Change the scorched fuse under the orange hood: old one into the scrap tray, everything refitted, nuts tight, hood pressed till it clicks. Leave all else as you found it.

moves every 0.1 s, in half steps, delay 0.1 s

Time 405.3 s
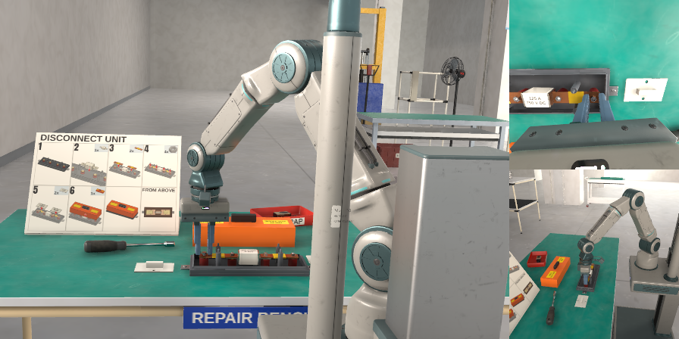C511 R478616571500600501404501473017e526504520

R500500500499384502500
R502500501500384500500
R500500500500384500500
R500500500500384500500
R500500500500382500500
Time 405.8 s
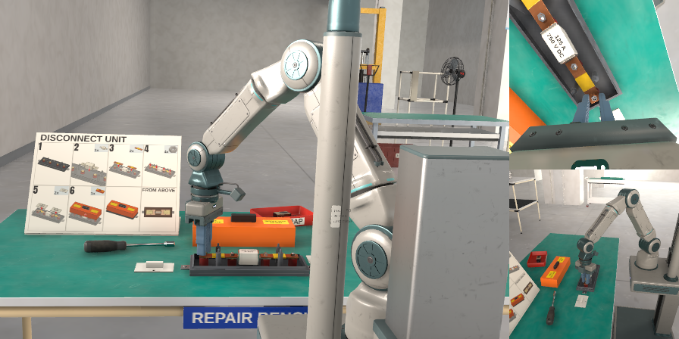C511 R478616571500600500476500403017e532505527

R500500500500382500500
R500500500499384502500e519504518
R503500500499384502500
R500500500500384500500
R502500501502384501500
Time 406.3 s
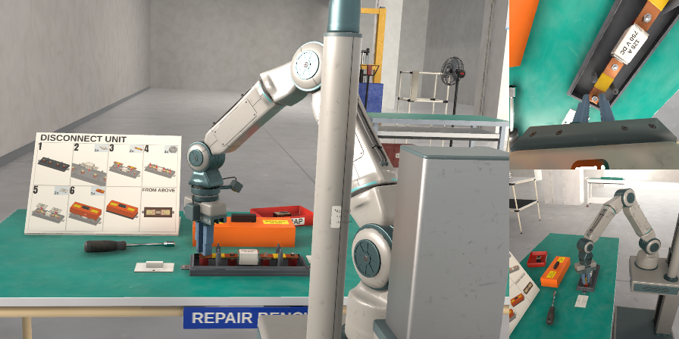C511 R478616571500600500573500432017e537506532

R500500500500384503500
R500500500499388502500
R500500500500412500500
R500498500500440500483
R501498498500470500500
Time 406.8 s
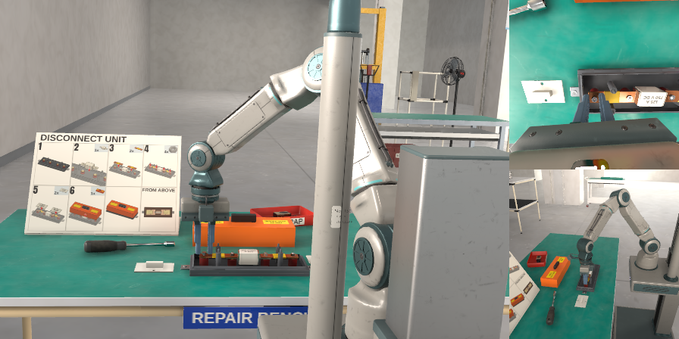C511 R478616572500600500597500522017e543508539

R500500500
hold
hold
hold
R500500500500548500500
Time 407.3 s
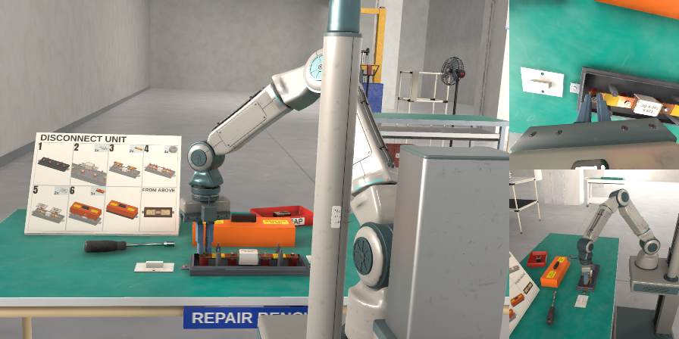C511 R478616571500600500594500535009e544508540

R500500500500596500500
R500502500500620500500
R500502500500620500500
R498502499501620498500
R498502499500620497500
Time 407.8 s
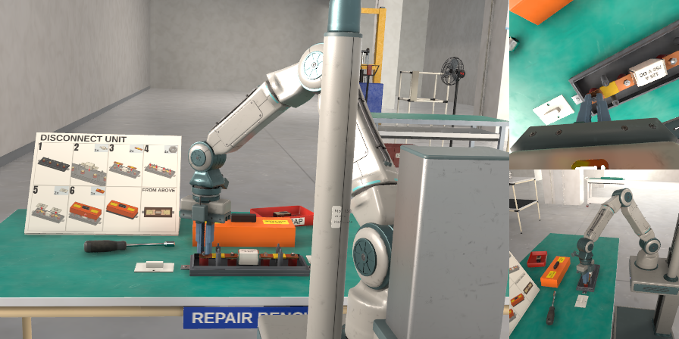C511 R478616571500600500592500460009e540506535

R497502500498620499500
R497502500500620500500
R497502500500620500500
R497502500500620500500
R497502500500622500500
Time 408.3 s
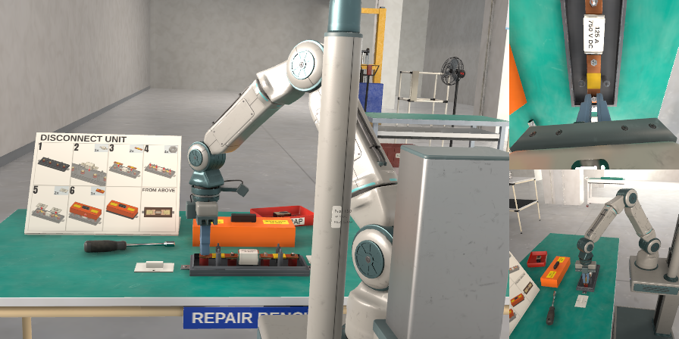C511 R479616571501600500507500400009e534505528

R496502502502622501500
R496502502503620500500
R497502503501620498500
R497502503500620500500
R497502503502620501500e474502472
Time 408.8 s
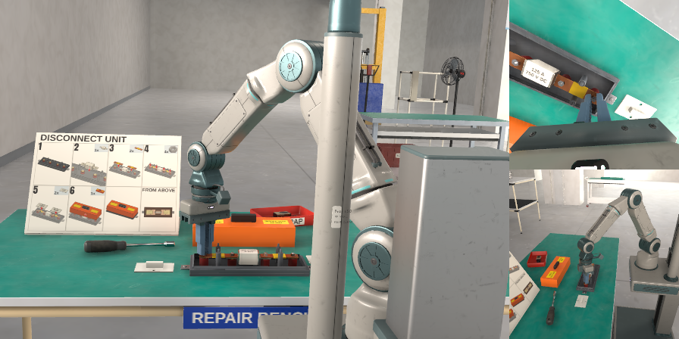C511 R479616571501600500415501448009e528504522

R497502503502620501500
R499502502503620500500
R499502502500620500500
R499502502500620500500
R499502502500620500500
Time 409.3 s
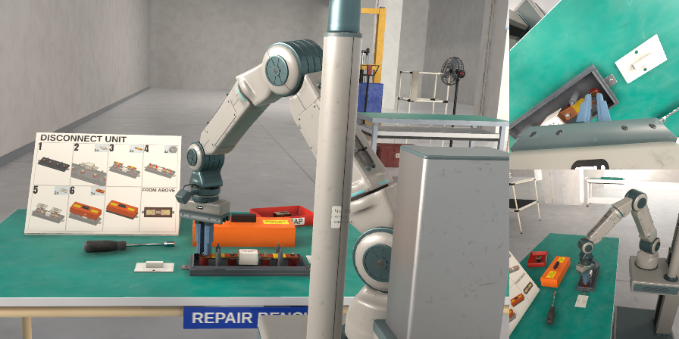C511 R478616571500600500414500551009e522505516

R499502502501620498500
R500502500501622498500
R500502500501614498500
R500502500500572500500
hold
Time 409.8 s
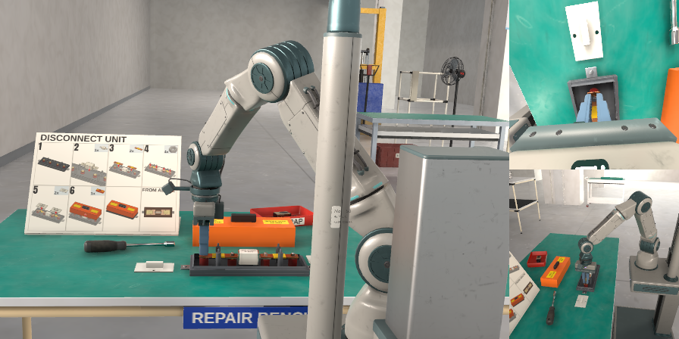C511 R478616571500600500505500600009e516507510

R500502500500504500500
hold
hold
R500502500500498500510
R500502500500498500508
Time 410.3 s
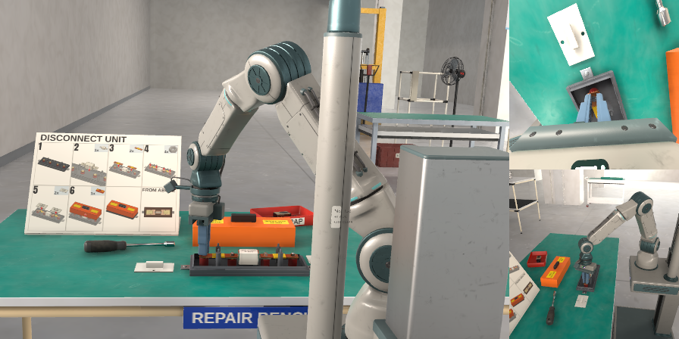C511 R478616571500600500517500599009e515507509

hold
hold
R502498501500492500500
R500498500500454500500
R500500500500410500500
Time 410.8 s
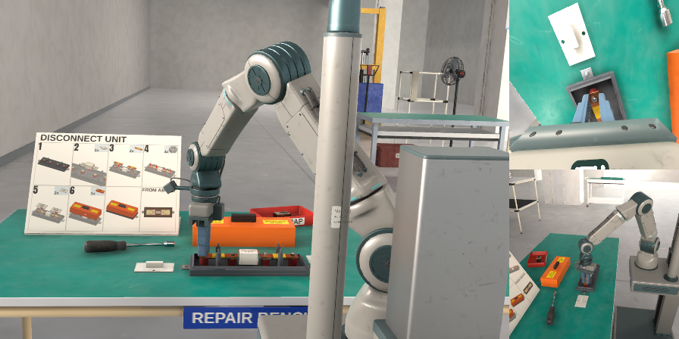C511 R478616571500600500515500599017e515507509

R500500500500388500500
R500500500500384500500
R501500498500384500500
R503500500500384500500
R502500501500382500500
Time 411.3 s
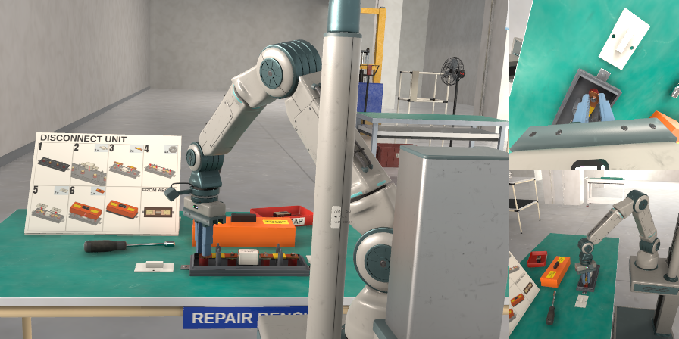C511 R478616571500600501429500571017e521505515

R499500502499382502500e517498520
R500498500497384500500
R500498500500384500500
R500500500500384500500
R500500500500384500500
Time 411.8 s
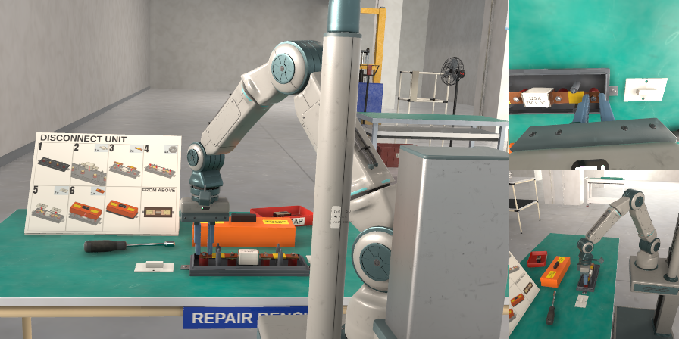C511 R478616571500600500404500473017e526505520

R500500500500384500500
R502500501500384500500
R503500500500384500500
R500500500500382500500
R500500500500382500500
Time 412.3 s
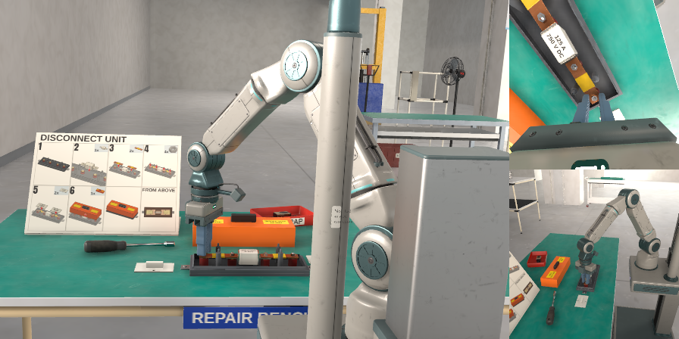C511 R478616571500600500476500403017e532505526

R500500500500384500500
R500500500499384502500
R500500500499384502500
R502500501500384500500
R500500500502384501500
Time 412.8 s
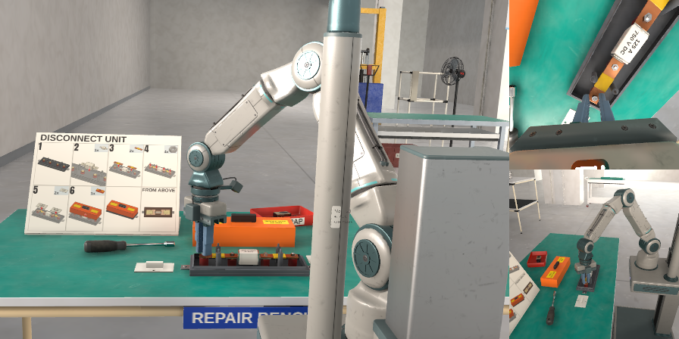C511 R478616571500600500573500432017e538506533

R500498500502384501500e520506522
R501500498500388500500
R500500500500412500500
R502500501499440502483
R502500501499470502500
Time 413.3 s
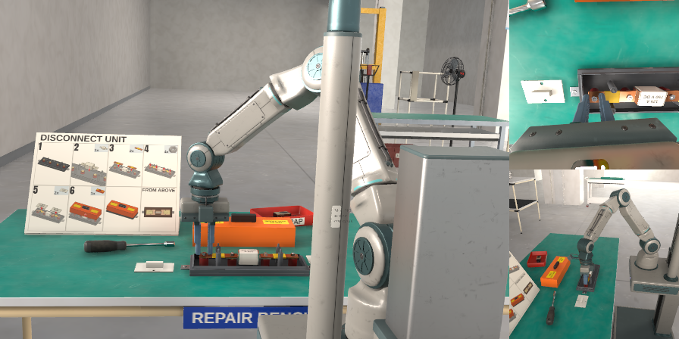C511 R478616571500600501597499522017e543508539

hold
hold
hold
hold
R501500498501548498500
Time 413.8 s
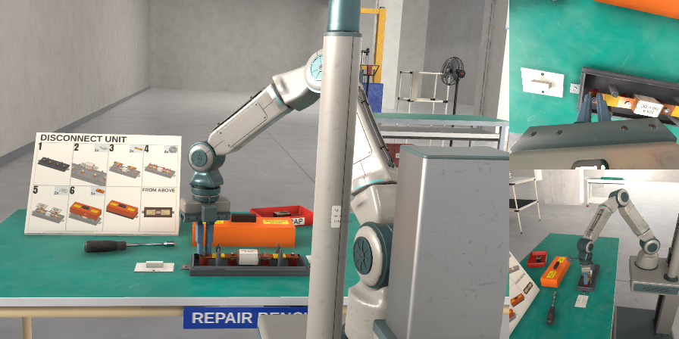C511 R478616572500600500594500535009e544508541

R501500498501596498500
R500500497498620499500
R498500499498620499500
R498500499498620499500
R498500499500620500500
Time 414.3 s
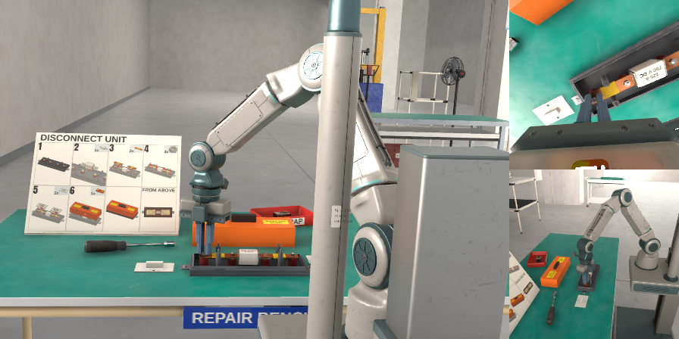C511 R479616572500600500592500460009e540506535

R497502500500622500500
R496502499500622500500
R496502499500620500500
R497502500500620500500
R496502502500620500500
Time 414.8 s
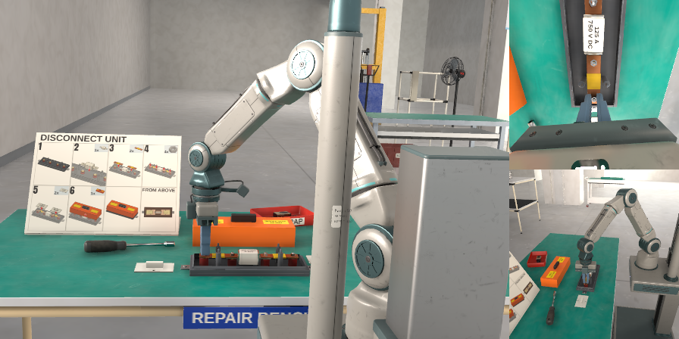C511 R479616571500600500507500400009e534505529

R496502502500620500500
R496502502500620500500
R496502502503620500500e472500471
R496502502503620500500
R497502503502622501500
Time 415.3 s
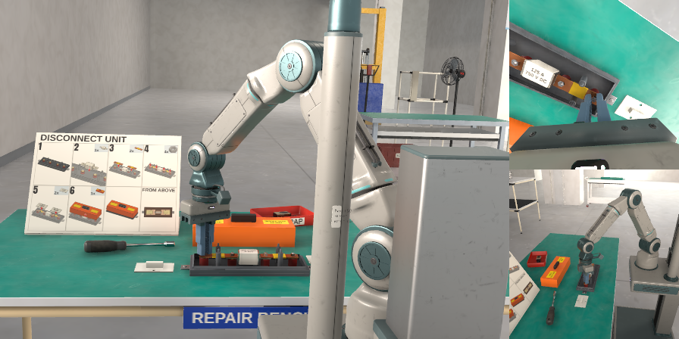C511 R479616571501600500415500448009e528504522

R497502503502622501500
R497502503500620500500
R497502503500620500500
R499502502500620500500
R500502503501620498500
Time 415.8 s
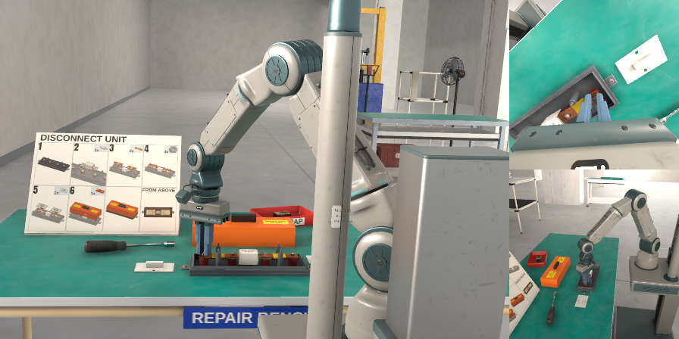C511 R478616571500600499414500551009e522505516

R500502503501620498500
R502502501501622498500
R502502501503614500500e471510470
R500500500503572500500
R500500500500528500500
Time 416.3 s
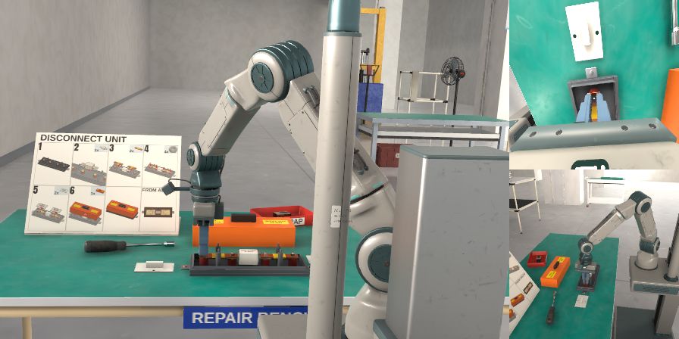C511 R478616571500600500505500600009e515507510

hold
hold
R501500498500498500510
R501500498500498500508
R500500500500492500500
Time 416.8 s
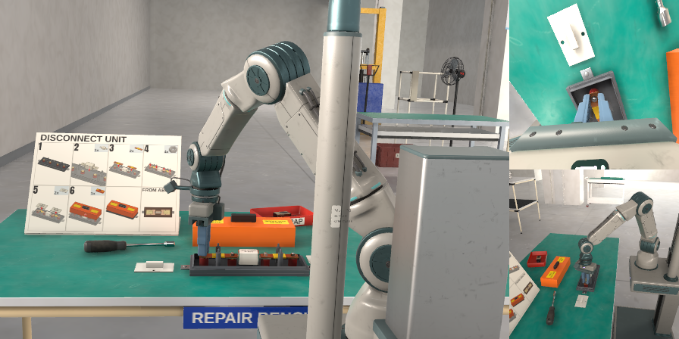C511 R478616571500600500517500599019e514507509

R500500503500454500500
R500500503500410500500
R500500500500388500500
R501500498500384500500
R501500498500384500500
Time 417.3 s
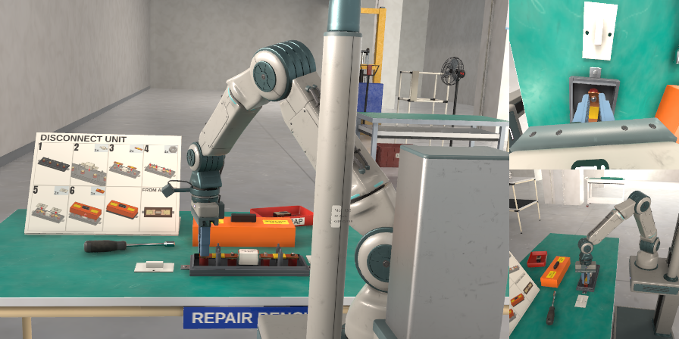C511 R478616571500600500464500593017e518506512

R502498501500384500500
R500500500500384500500
R500500500500382500500
R500500500500382500500
R500500500500384500500
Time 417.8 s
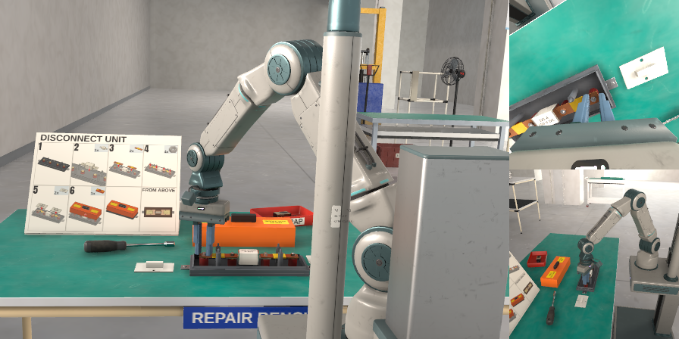C511 R478616571500600501401500515017e524505518

R500500500498384499500
R500500500498384499500e516500519
R502500501500384500500
R500500500499384502500
R502498501499384502500
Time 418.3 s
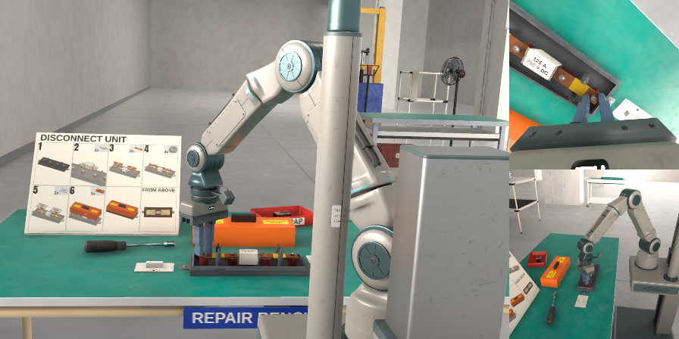C511 R478616571500600500439501421017e529505524

R502500501500384500500
R501500498500384500500
R501500498500382500500
R500500500500382500500
R500500500500384500500
